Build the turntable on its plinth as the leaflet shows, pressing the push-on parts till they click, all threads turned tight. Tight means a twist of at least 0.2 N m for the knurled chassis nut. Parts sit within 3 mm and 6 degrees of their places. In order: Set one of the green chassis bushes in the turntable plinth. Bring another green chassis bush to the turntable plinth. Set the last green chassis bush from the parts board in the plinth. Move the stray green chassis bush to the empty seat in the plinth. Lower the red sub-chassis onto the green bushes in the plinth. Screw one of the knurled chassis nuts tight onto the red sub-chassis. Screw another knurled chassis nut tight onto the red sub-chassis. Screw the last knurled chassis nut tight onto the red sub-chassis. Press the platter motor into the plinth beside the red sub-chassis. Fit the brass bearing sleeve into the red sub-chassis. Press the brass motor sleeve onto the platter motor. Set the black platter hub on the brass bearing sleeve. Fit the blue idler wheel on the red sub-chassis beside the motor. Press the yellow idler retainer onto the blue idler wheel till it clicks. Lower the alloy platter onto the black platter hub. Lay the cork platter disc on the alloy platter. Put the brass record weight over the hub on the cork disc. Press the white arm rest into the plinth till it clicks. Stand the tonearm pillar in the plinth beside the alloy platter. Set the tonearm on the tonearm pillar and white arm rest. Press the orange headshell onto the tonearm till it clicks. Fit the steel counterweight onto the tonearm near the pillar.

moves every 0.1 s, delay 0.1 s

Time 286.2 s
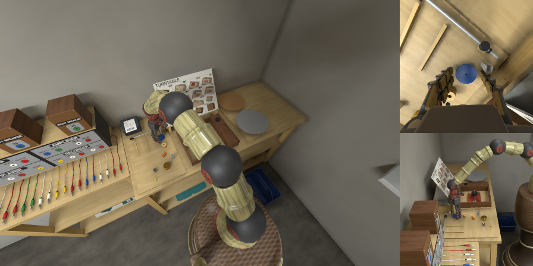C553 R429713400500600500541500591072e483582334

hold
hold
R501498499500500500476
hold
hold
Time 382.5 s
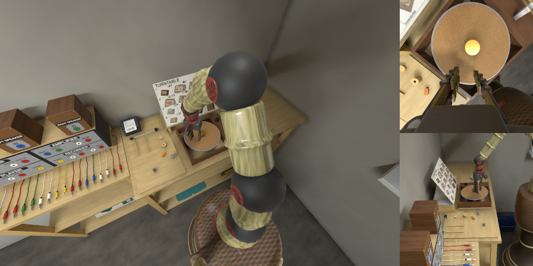C553 R487685376506600506597496477038e517541308

R451501476497479502500
R451504476496477503500
R453508476495475503500
R458516479496478503500
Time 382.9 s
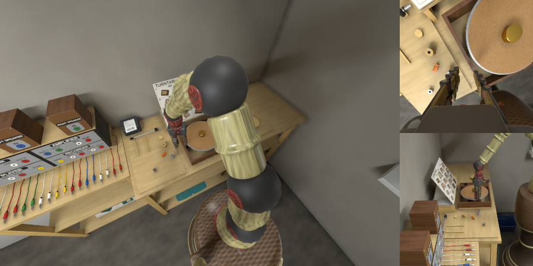C553 R466688366502600502599497511038e508543306

R465524483498486502500
R477527487498493502500
R489522493499497502500
R498514498
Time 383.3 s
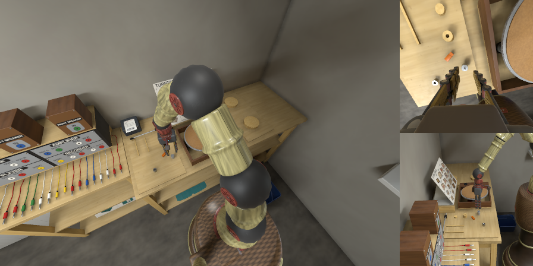C553 R456698361501600500597499525038e500548310

R501508499
R501504500
R501502499
hold
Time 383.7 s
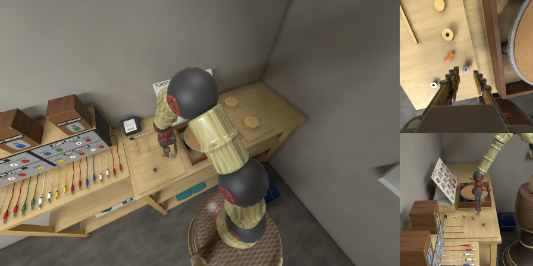C553 R455701360500600500597500525038e498550311

hold
hold
Re493500507
hold
R501499500
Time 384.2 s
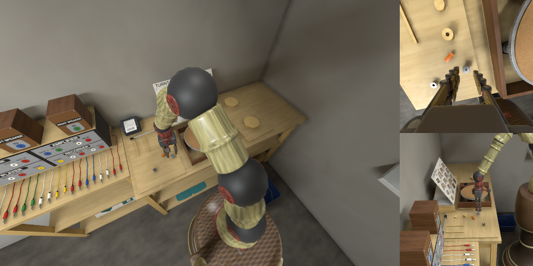C553 R455701360500600500597500525038e498549312

R501500500
R501506500
R501514500
R501519500
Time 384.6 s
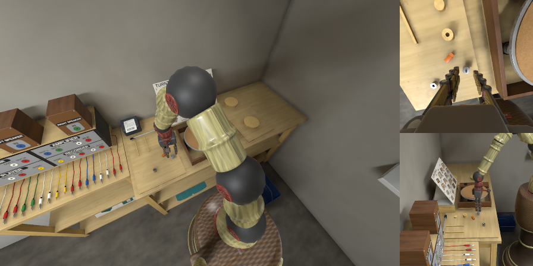C553 R455703361500600500597500525038e496551314

R501519500
R501513500
R502506499
R501501499
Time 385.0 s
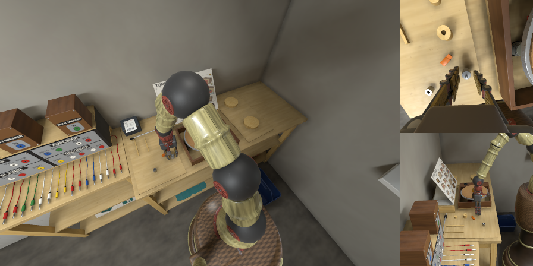C553 R455711361500600500597500525038e494555316

R501500499
R501500500
hold
hold
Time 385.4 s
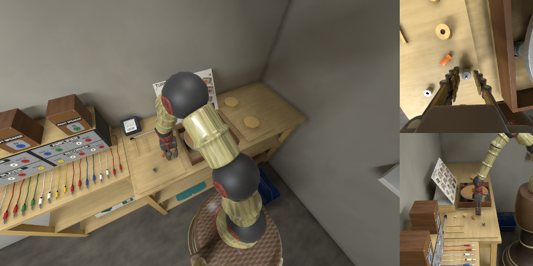C553 R455712361500600500597500525038e493556317

hold
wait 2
R502498500
R503498500
hold
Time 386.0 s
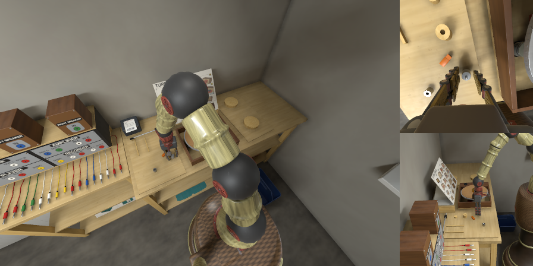C553 R455712361500600500597500525038e494555317

hold
hold
R501498500500500500476
hold
hold
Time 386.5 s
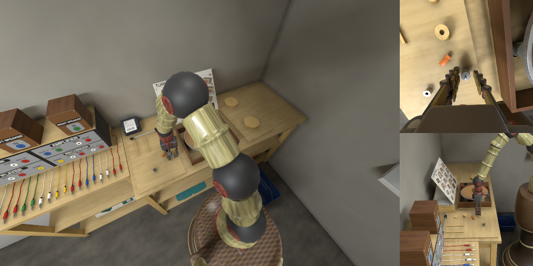C553 R455712361500600500597500525038e494555317

R501499499
hold
hold
hold
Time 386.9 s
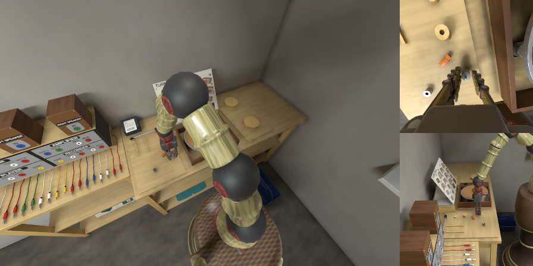C553 R455712361500600500597500525023e494555317

hold
hold
hold
hold
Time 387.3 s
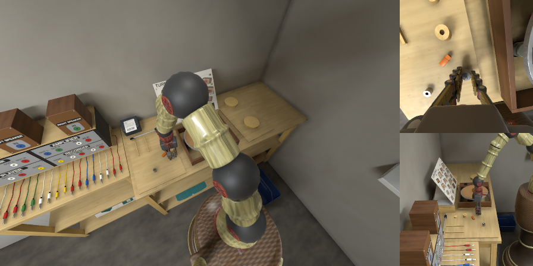C553 R455712361500600500597500525022e494555317

hold
R502498499500500500490
hold
hold
R501498500
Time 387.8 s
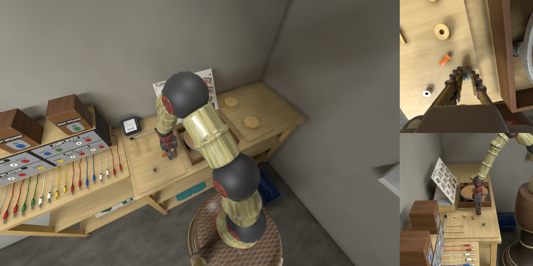C553 R455712361500600500597500525022e494555317

hold
hold
hold
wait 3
R501488500
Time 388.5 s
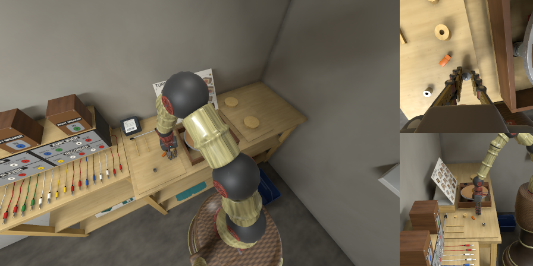C553 R455712361500600500597500525021e494555317

R502476500
R504462502
R508454505
R513452511
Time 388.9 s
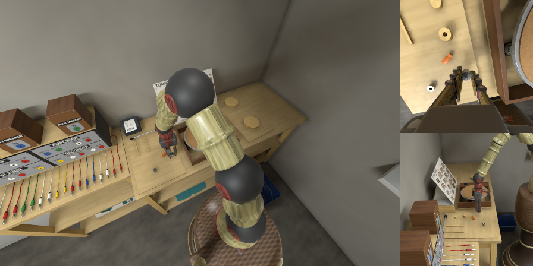C553 R456700362500600500597500525021e500547311

R520457517
R527466525
R533476530
R537488533
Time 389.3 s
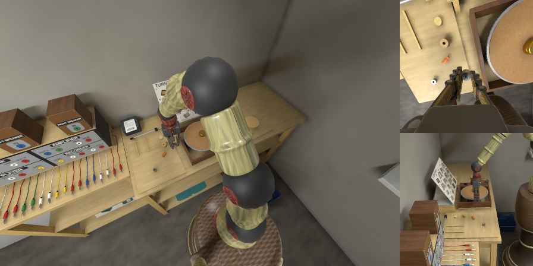C553 R465684371500600500597501525021e510542309

R539495534
R540499534
R539499534
R539499534
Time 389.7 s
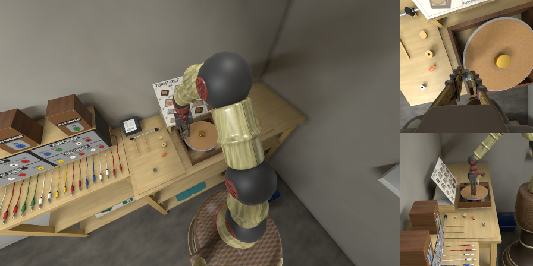C553 R481682386500600499597501525021e516544316

R539499534
R539499534
R539499534
R539499534
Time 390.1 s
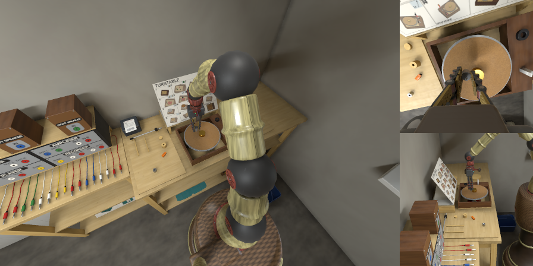C553 R498682401500600499597500525021e522548324

R539499534
R538499534
R538499534
R538500533
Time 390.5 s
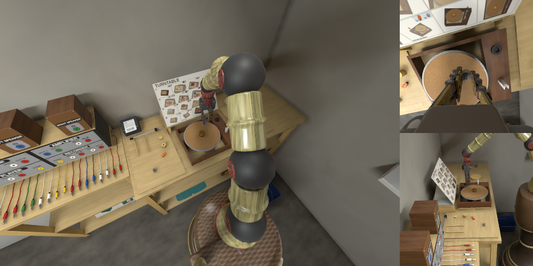C554 R514682416500600499597500525021e529553333

R537502532
R533505529
R528507524
R517509514
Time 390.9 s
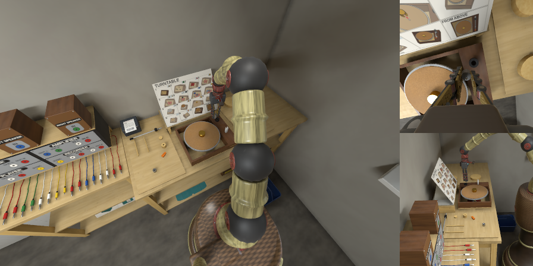C554 R529684430500600499597500525021e535561342

R506509505
R500507500
R499504499
hold
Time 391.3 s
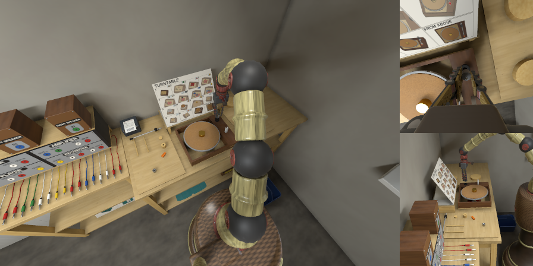C554 R532689433500600500597500525021e536563344

R500500499
hold
R499499498
R499498498
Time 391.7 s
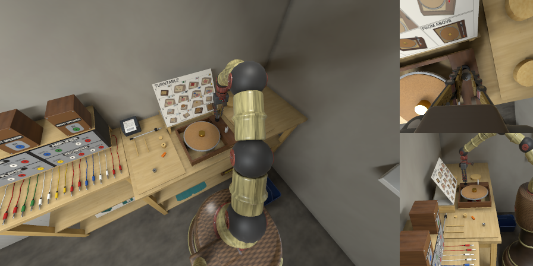C554 R532689433500600500597500525021e536564344

hold
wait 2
R499498498
R498498498
hold
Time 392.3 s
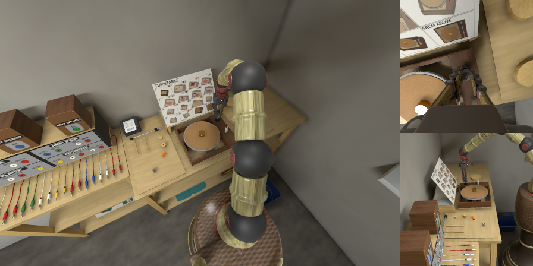C554 R532689433500600500597500525021e536563344

hold
hold
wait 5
R499502498
R499506497
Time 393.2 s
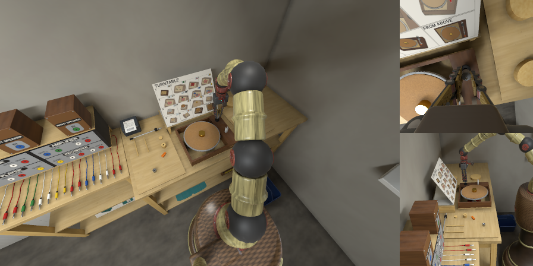C554 R532690433500600500597500525021e536564344

R499507497
R499504498
R499503498
R499502499
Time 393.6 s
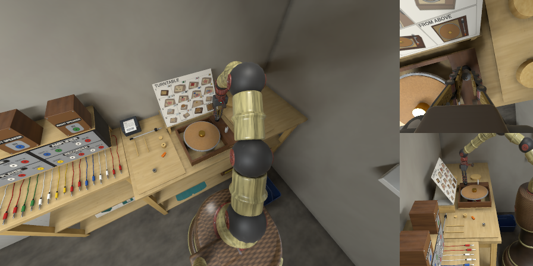C554 R532693432500600500597500525021e536565345

hold
R500498499
hold
hold
R500502498
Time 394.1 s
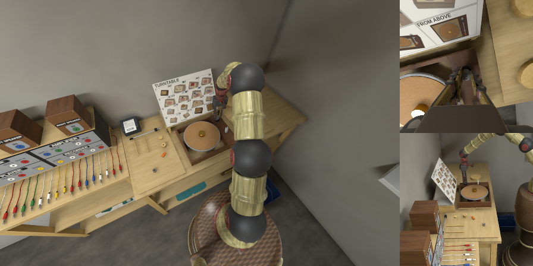C554 R532694432500600500597500525021e536565345

R500505498
R500504499
R500500499
hold
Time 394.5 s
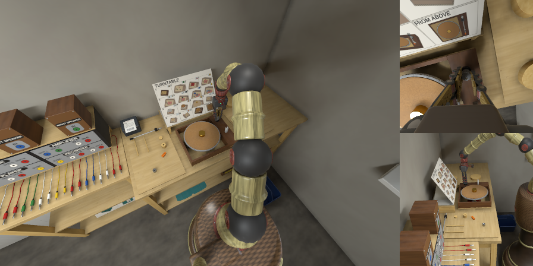C554 R532695432500600500597500525021e536566346

hold
R500500499500500500515
hold
hold
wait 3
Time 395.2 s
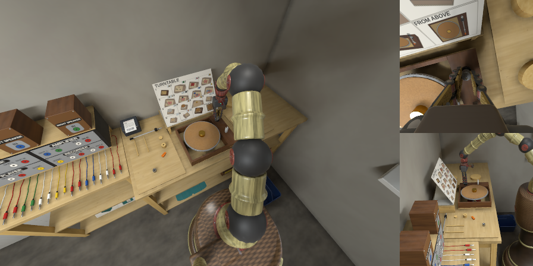C554 R532696432500600500597500525026e536566346

hold
hold
R499491498
R499481498
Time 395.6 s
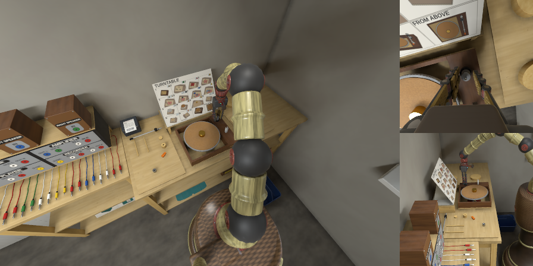C554 R532696432500600500597500525037e536566346

R492472496500501500500
R479468491500503500500
R465474486500508500500
R455487482500514500500
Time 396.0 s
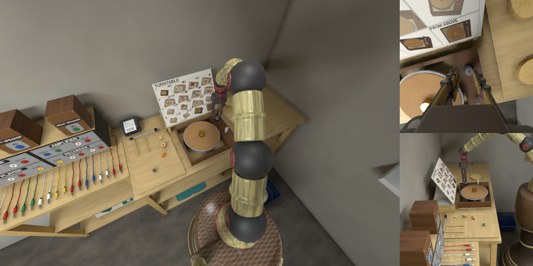C554 R525684430500600500598500521037e531559339

R450499480500517500500
R449505480500517500500
R449505480500516500500
R450505479499515501500
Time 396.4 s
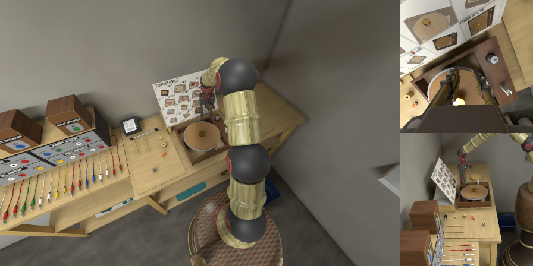C554 R504684422501600501600499497037e522557335

R450505479500514501500
R450505480500515501500
R450505480500515501500
R450505481500515501500
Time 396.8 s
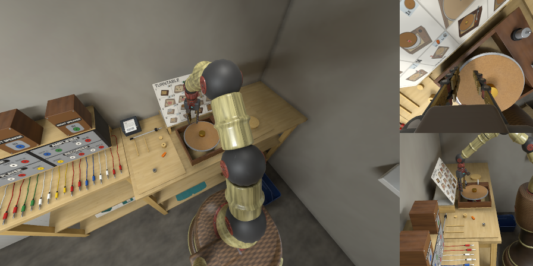C554 R482687413500600500597500475037e512557332

R451505481500515500500
R451506480500515501500
R451506480500514501500
R451505481500514501500
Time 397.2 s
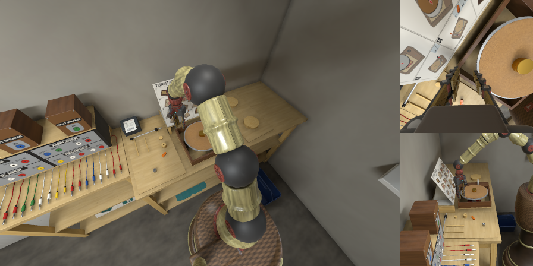C554 R461691405501600500589500453037e501560330

R451505482500515501500
R451506483500516501500
R450506489500517501500
R450507499500519501500
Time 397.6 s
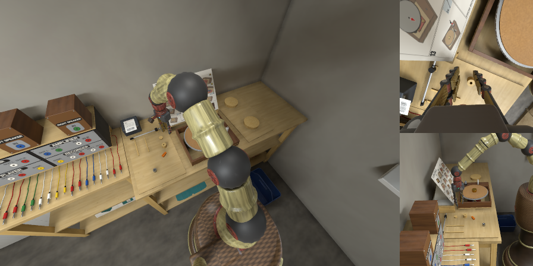C553 R438694397501600500575500434037e489565328

R456508515500520501500
R466508532500518501500
R477508543500516501500
R485509545500515501500
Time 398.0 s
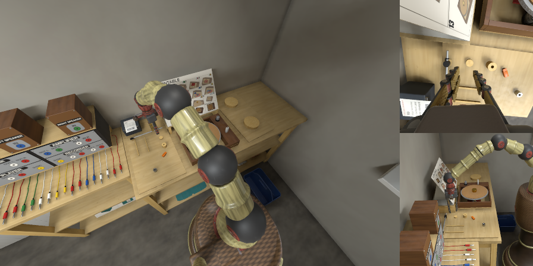C553 R421698406501600500554499416037e480581337

R492511535501511501500
R498513518
R501511504
R502506500
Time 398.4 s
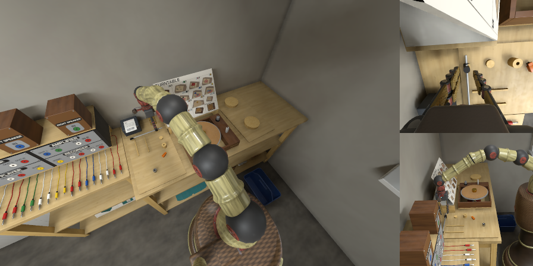C554 R417704417501600499543499410037e477593341

R502503500
R502502500
R502500500500500501500
Re496506506
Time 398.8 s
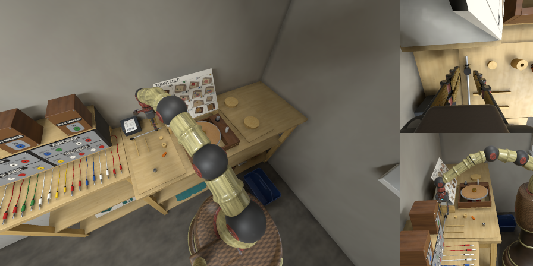C554 R417706418500600500543500410037e477593342

hold
hold
hold
hold
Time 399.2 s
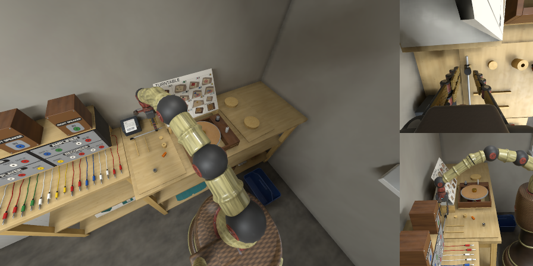C554 R417706418500600500543500410037e477593342

hold
R503499499
hold
R503498499
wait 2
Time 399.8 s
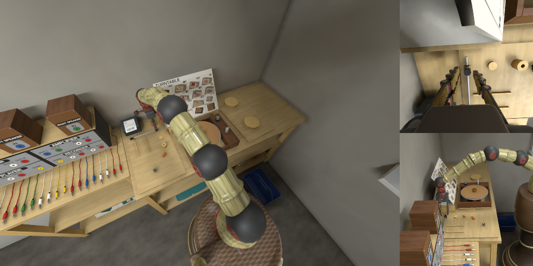C554 R417706418500600500543500410037e477593342

R502507498500499500500
R502515497
R502515497500499500500
R501509499
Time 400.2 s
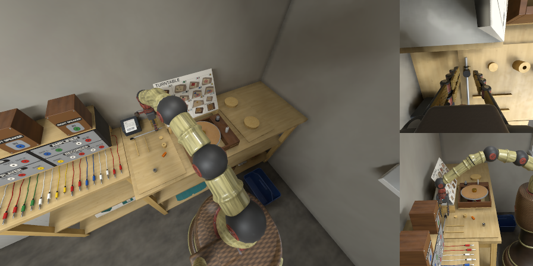C554 R417711417500600500544500410037e477595343

R501503499
R502501499
hold
hold
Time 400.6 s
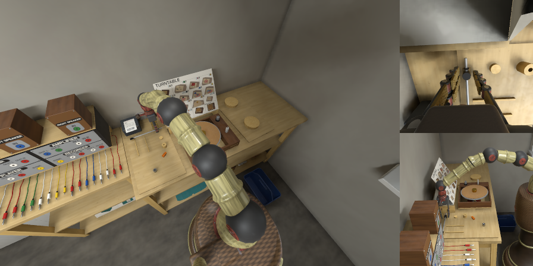C554 R417713417500600500545500410037e477596343

hold
hold
R501498499500500500464
hold
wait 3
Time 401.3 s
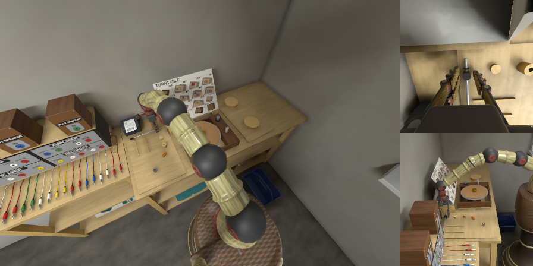C554 R417713417500600500545500410034e476596343

hold
hold
hold
hold
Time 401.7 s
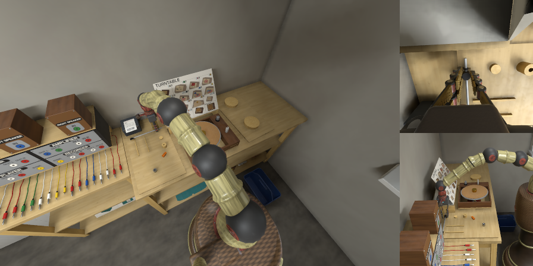C554 R417713417500600500545500410021e476596343

hold
hold
hold
hold
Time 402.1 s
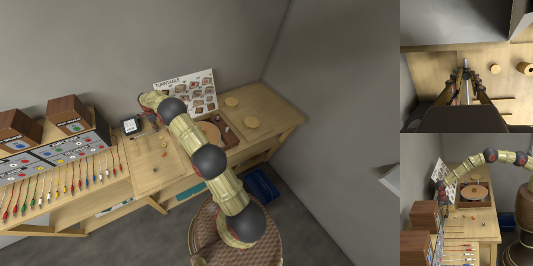C554 R417713417500600500545500410020e476596343

hold
R503488496
R504478490500499500500
R508472476500492500500
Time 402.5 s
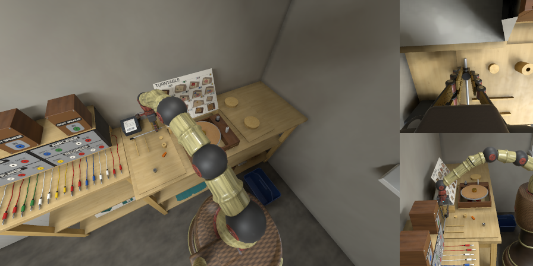C554 R418709415500600500545500411020e478592341

R514475461500486500500
R521479456500483500500
R528483459499481500500
R539486474499479500500
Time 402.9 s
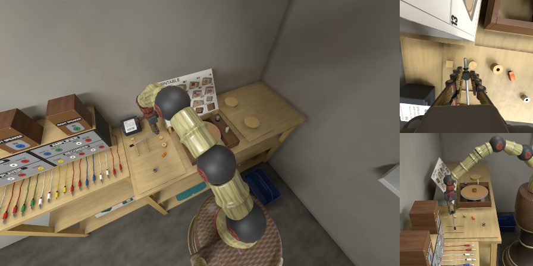C553 R426700399499600501566501425020e483572331

R547486491499478499500
R551486505499480499500
R551487513499482499500
R551488516499483499500
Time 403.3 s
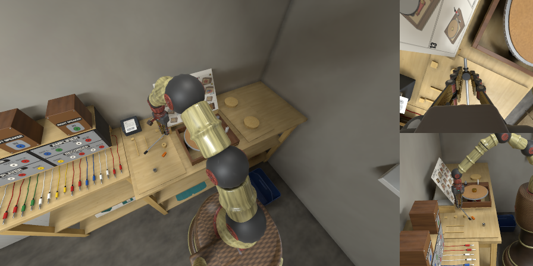C553 R446695399499600501585501448020e495563329

R551488517499483499500
R550487518500483500500
R550488518500484500500
R550488518500484500500
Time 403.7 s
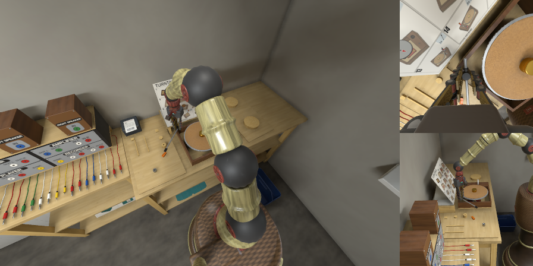C553 R467691407499600500596501471020e506559331

R549488518500484499500
R549487519501484499500
R549487519501484499500
R549488518500484500500
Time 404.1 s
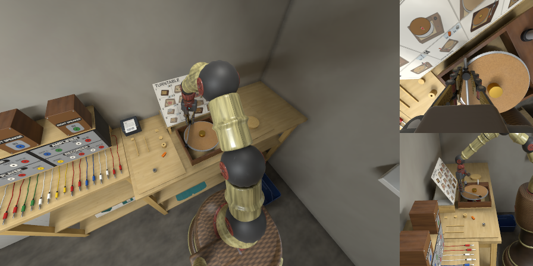C554 R488686416500600500600500495020e516557333

R549488517500484500500
R549488517500484499500
R549488517500483499500
R549489518500482499500
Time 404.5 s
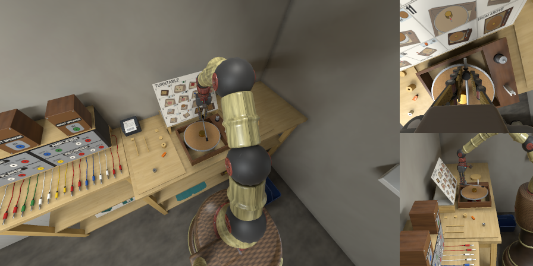C554 R509681424499600500598501520020e526557336

R548490518501482500500
R545493516501484500500
R539498513500487499500
R526504509500492499500
